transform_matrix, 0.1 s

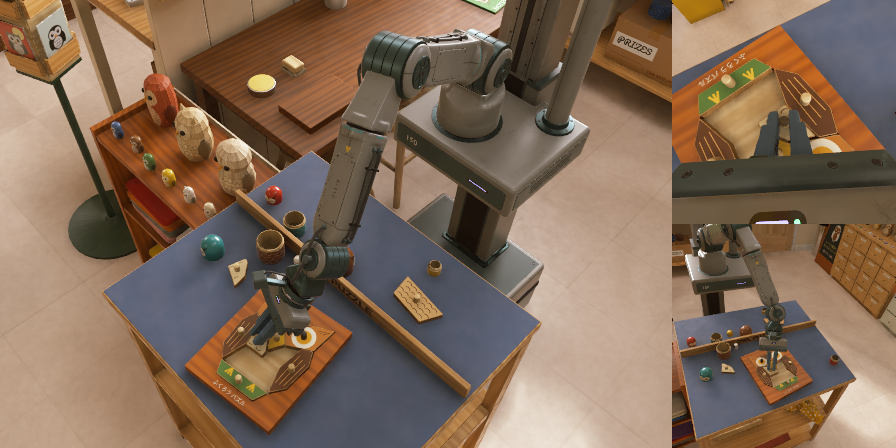R 759 81 45, 57 -22 -79, -37 -93 -1, 11. Camera 1076 624 1144, -43 -45 -78, -73 68 1
matrix: 0.737 -0.369 0.567 0.759 -0.297 -0.929 -0.220 0.081 0.608 -0.006 -0.794 0.045; gripper: 0.011

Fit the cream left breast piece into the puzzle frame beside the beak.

matrix: 0.737 -0.369 0.566 0.757 -0.297 -0.929 -0.220 0.080 0.608 -0.006 -0.794 0.042; gripper: 0.000
